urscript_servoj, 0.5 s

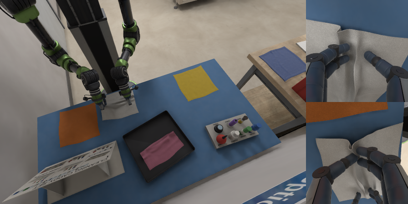R joints -31 -15 118 -23 -75 -141, 383 -85 872, -5 0 -100, -99 14 5, 0, tips 0 -7 143, 12 7 145, -12 7 145. L joints -29 -15 113 -20 -64 -147, 393 82 840, -2 0 -100, 100 0 -2, 25, tips 0 22 145, 12 -21 147, -12 -21 147. Torso joints 688. Base. Camera 922 85 1738, -45 15 -88, 36 93 -3
servoj([-0.5408, -0.2533, 2.0563, -0.4100, -1.3015, -2.4547]) # right
rq_move(255) # right
set_thumb([0.000, -0.007, 0.143]) # right
set_index([0.012, 0.007, 0.145]) # right
set_middle([-0.012, 0.007, 0.145]) # right
servoj([-0.5135, -0.2679, 1.9690, -0.3508, -1.1100, -2.5642]) # left
rq_move(204) # left
set_thumb([0.000, 0.022, 0.145]) # left
set_index([0.012, -0.021, 0.147]) # left
set_middle([-0.012, -0.021, 0.147]) # left
set_torso([0.688])
set_base([0.000, 0.000, 0.0000])

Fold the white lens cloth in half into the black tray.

set_thumb([0.000, -0.004, 0.142]) # right
set_index([0.012, 0.004, 0.144]) # right
set_middle([-0.012, 0.005, 0.144]) # right
servoj([-0.5372, -0.2566, 1.9472, -0.3666, -1.1087, -2.5358]) # left
rq_move(203) # left
set_thumb([0.000, 0.022, 0.146]) # left
